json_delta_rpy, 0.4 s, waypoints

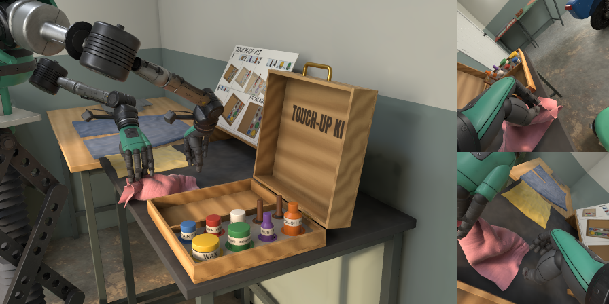R 370 -382 81, 0 0 -100, 42 91 0, 42, tips 15 18 124, 21 75 126, 4 75 126, -12 76 122, -27 77 109. L 212 -303 73, -3 -6 -100, 39 92 -7, 0, tips 16 -38 123, 22 -52 126, 5 -50 125, -12 -47 122, -28 -88 110. Base. Camera -451 -1261 509, 70 64 -31, 66 -75 -3

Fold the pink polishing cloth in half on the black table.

{"right": {"position": {"x": -15.8, "y": 5.6, "z": -23.8}, "grip": 0.42, "thumb": {"thumb_x": 0.2, "thumb_y": 1.1, "thumb_z": -0.2}, "index": {"index_x": 0.0, "index_y": -0.8, "index_z": -0.2}, "middle": {"middle_x": 0.0, "middle_y": -1.0, "middle_z": 0.0}, "ring": {"ring_x": 0.0, "ring_y": -0.3, "ring_z": 0.0}, "little": {"little_x": 0.1, "little_y": -0.3, "little_z": 0.0}}, "left": {"thumb": {"thumb_x": 3.6, "thumb_y": -32.5, "thumb_z": -17.2}, "index": {"index_x": -4.5, "index_y": 26.1, "index_z": -13.0}, "middle": {"middle_x": -0.7, "middle_y": 9.3, "middle_z": -5.6}, "ring": {"ring_x": 0.0, "ring_y": -0.4, "ring_z": 0.0}, "little": {"little_x": 0.3, "little_y": -0.9, "little_z": 0.0}}, "base": {"forward": 0.0, "left": 0.1, "turn_left": 0.0}}
